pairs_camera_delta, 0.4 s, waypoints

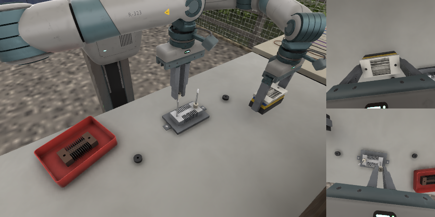R 48 -49 581, 0 72 70, -84 38 -39, 16. L 372 -27 659, 1 72 70, -84 39 -39, 110. Base. Camera 512, -1 -72 -70

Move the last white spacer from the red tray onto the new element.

R: position x=+0 y=+9 z=+9 rotation rx=+0.2 ry=-0.4 rz=-0.1 grip=-7 | L: position x=-1 y=+0 z=-1 rotation rx=+0.3 ry=-0.4 rz=-0.2 grip=-10 | base forward=+0 left=+0 turn_left=+0.0
